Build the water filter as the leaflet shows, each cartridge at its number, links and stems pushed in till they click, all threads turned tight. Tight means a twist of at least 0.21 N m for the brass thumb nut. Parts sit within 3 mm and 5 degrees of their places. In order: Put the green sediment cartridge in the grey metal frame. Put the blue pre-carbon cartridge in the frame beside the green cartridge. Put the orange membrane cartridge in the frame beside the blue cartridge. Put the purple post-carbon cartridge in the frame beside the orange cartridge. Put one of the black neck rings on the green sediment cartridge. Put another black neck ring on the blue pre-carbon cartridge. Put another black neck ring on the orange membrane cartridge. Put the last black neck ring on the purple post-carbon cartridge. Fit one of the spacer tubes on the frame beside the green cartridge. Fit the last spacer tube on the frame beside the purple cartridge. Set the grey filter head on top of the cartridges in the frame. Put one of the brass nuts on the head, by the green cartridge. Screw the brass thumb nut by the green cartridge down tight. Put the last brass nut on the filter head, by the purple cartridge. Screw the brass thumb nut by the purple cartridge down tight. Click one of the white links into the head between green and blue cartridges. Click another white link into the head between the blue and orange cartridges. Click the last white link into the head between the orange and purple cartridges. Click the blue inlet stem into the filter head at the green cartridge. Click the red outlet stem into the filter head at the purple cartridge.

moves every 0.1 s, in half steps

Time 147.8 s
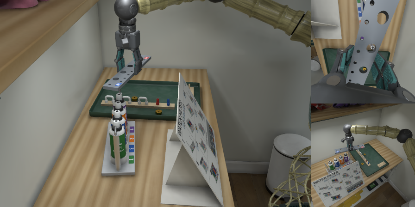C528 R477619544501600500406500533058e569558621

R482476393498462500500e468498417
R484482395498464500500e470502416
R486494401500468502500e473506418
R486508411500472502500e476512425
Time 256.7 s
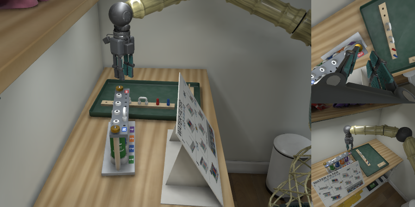C528 R471627549500600500569500572032e568552615

R492522589502464500500e513524554
R494524587500464500500e513524552
R493530583500464500500e514526550
R492532581500464500500e513526544
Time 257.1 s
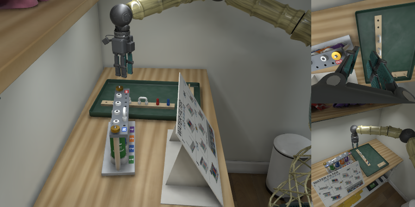C528 R469632568500600500546500589032e571557626

R493538575502466500500e512528540
R495544566502468500500e512530536
R496548558500470502500e507532533
R496550552500472500500e506532527
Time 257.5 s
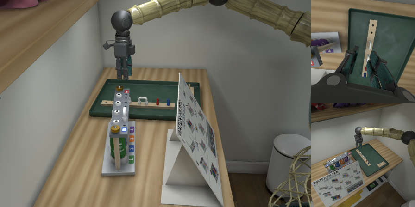C528 R468642582500600500524500597032e574564635

R497558544500474500500e503534522
R496568538500478502500e500536518
R499572527500486500500e499534513
R499570515500494500500e495532505
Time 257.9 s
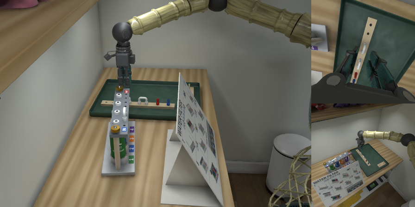C528 R467655589501600500511500599032e574572638

R499556506e496524503
R500536500e496518501
R502518500
R502508500
